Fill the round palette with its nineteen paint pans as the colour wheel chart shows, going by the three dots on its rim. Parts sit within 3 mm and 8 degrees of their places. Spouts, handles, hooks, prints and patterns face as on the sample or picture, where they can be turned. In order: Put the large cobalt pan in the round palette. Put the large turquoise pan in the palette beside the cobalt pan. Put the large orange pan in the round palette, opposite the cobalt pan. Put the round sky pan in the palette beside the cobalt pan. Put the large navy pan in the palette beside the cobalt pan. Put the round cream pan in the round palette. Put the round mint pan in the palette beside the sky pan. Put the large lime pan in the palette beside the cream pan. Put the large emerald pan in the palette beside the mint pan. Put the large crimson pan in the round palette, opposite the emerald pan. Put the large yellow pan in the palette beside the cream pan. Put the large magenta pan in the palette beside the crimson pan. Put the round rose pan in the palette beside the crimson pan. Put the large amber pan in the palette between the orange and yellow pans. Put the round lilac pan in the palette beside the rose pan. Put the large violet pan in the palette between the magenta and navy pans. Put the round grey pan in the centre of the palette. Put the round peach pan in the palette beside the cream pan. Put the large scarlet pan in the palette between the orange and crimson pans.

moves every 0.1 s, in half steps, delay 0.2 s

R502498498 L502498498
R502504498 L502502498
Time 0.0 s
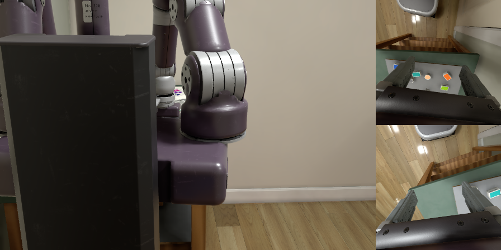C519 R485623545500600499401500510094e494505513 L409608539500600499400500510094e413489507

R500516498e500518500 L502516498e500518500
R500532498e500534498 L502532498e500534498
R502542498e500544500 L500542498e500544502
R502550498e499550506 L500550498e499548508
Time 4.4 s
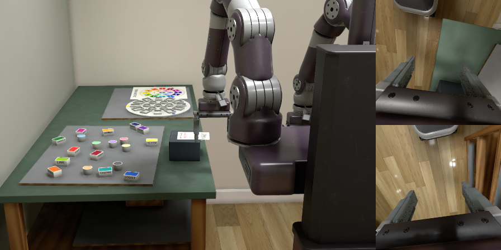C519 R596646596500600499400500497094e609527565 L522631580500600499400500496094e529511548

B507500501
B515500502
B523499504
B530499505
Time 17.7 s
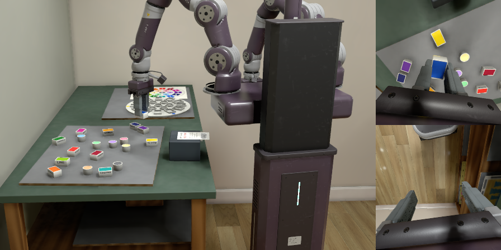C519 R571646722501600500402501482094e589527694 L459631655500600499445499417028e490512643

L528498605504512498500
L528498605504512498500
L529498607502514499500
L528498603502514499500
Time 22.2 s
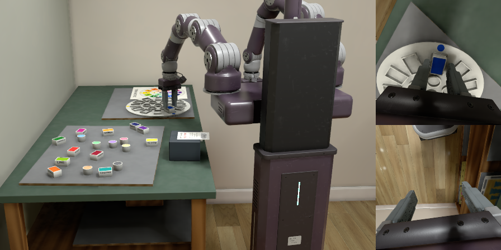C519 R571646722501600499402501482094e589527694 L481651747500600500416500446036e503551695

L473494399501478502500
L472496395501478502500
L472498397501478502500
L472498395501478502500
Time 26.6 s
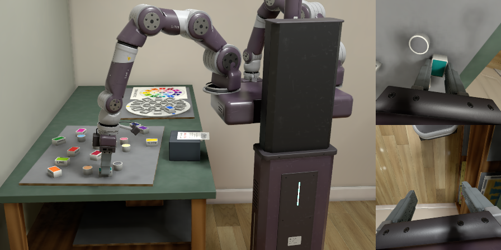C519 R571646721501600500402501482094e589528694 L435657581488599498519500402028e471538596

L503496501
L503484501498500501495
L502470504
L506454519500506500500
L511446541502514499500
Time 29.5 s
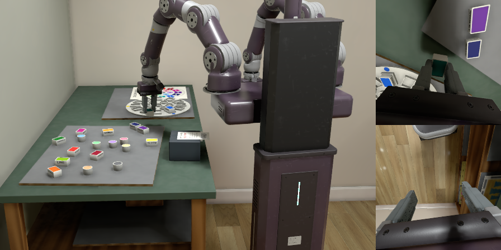C519 R571646722501600500402501482094e589527694 L461647713496599510407500464028e489532674

L522496599502530499500
L520500589502528499500
L518512568502522499500
L512524545503514501500
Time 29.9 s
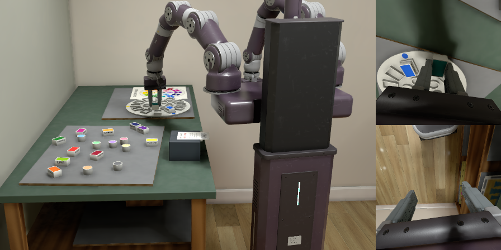C519 R571646722501600500402501482094e589527694 L466647736498599511401500487028e493540685

L507524521
L503518507
hold
L502500499500502500500
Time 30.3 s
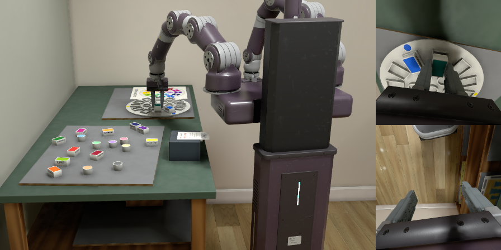C519 R571646722501600499402501482094e589527694 L468652744499599512400500495028e495549690

hold
L501498497
hold
hold
L503496497
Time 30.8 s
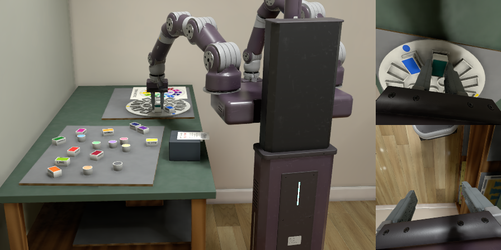C519 R571646722501600499402501482094e589527694 L467653744499599512400500496028e494551691

hold
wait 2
L502500499
L502502499
L502504499
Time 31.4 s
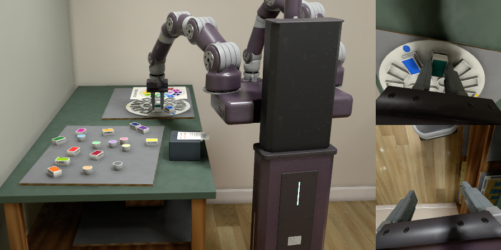C519 R571646722501600499402501482094e589527694 L467653744499599512400500496028e494550690

L501508502
L502510499
L501510497
L503506497
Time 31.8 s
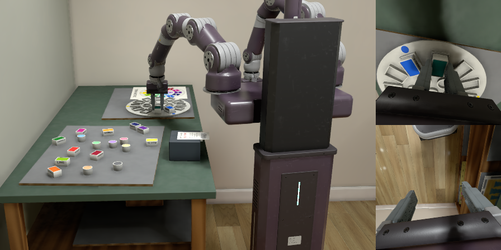C519 R571646722501600499402501482094e589527694 L467655745499599512400500496028e494552691

L504502498500498500500
hold
hold
L502498499
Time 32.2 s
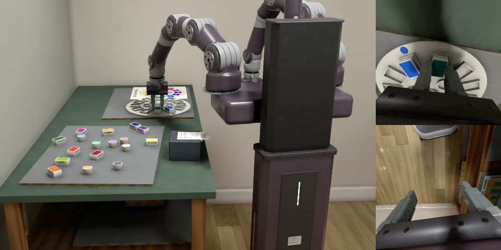C519 R571646721501600500402501482094e589527694 L467655745499599512400500495028e494553691

hold
hold
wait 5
L502498499500500500510
L502498499500500500508
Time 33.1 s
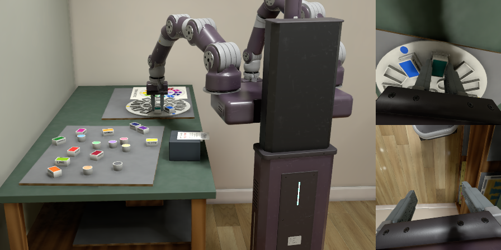C519 R571646722501600499402501482094e589527694 L467655745500599512400500495028e494553691

hold
hold
L503492497
L503478497
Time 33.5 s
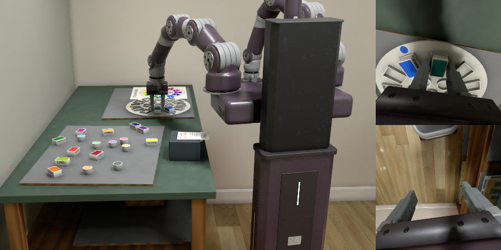C519 R571646722501600499402501482094e589527694 L467655745500599512400500495036e494553691

L501466491
L489462468503496501500
L475468441503492501506
L464482419503490501500
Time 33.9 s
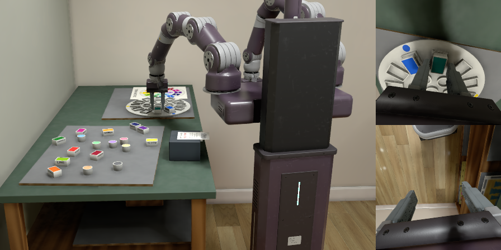C519 R571646722501600499402501482094e589527694 L467652744500599512400500495036e494550690

L458492405504490500500
L455496397504488500500
L456498399503488501500
L457498401503488501500
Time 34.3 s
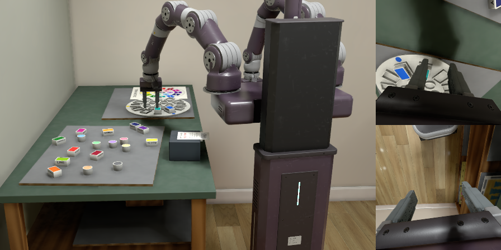C519 R571646722501600499402500482094e589527694 L460647728498599515401500488042e490539680

L457498401503488501500
L456498399503488501500
L456498399503488501500
L455498397503488503500
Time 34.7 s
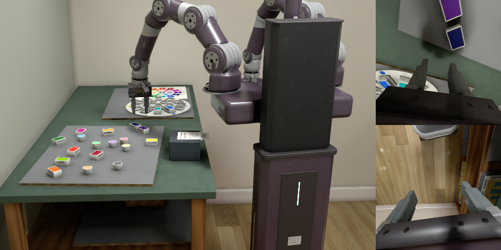C519 R571646722501600499402500482094e589527694 L450647706496598518402500479042e483534668

L455498397503488503500
L456498399503488501500
L455498397503486501500
L455498397503486503500
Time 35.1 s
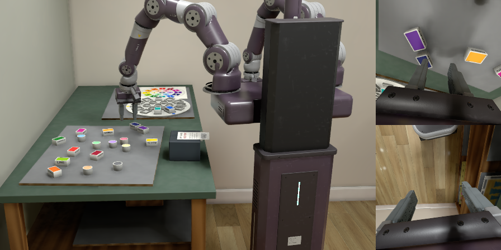C519 R571646722501600499402500482094e589527694 L440647684493598521404500470042e477532654

L453498398503488503500
L455498397503488503500
L455498397503488503500
L455498397503488503500
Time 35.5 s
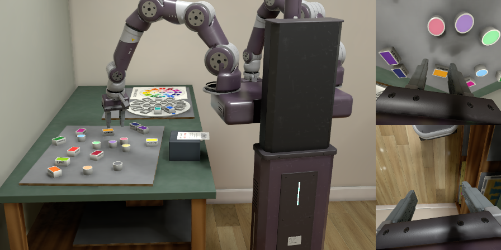C519 R571646722501600499402500482094e589527694 L430647662490597524408500461042e473533639

L455498397502488504500
L454498400502488504500
L453498398503486503500
L455498397503486503500
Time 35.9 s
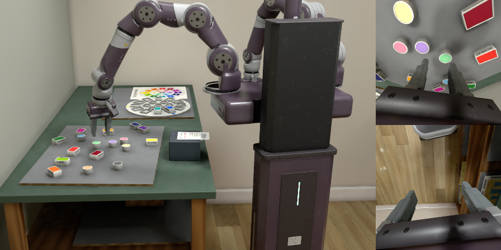C519 R571646722501600499402500482094e589528694 L420647639486596526412500453042e469535625

L455498397502488504500
L453496398502488504500
L453496398503488503500
L455498397503488503500
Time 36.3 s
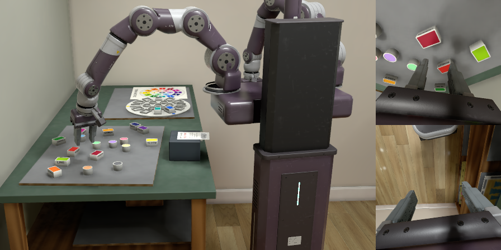C519 R571646721501600499402500482094e589528694 L409647617482595527417500445042e466541611

L457498401502488504500
L458500405502488504500
L464504419502490504500
L476512447502492504500
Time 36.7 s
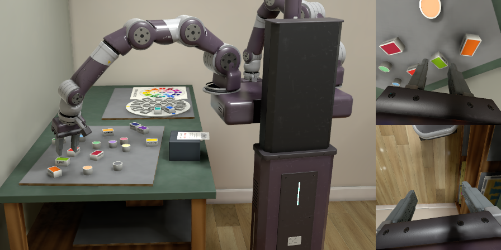C519 R571646721501600500402500482094e589528694 L399647595478594528422500438042e463550599

L489518474
L497512493
hold
hold
